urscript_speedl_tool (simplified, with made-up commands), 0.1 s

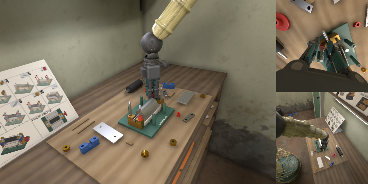R 46 378 663, 0 100 0, 17 0 -98, 24. Base. Camera 464, -3 48 87, 100 5 0

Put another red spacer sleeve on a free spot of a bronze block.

speedl(in_tool([-0.001, 0.005, -0.115, 0.00, 0.00, 0.00]), a=5)
rq_move(201)
set_base([0.000, 0.000, 0.00])
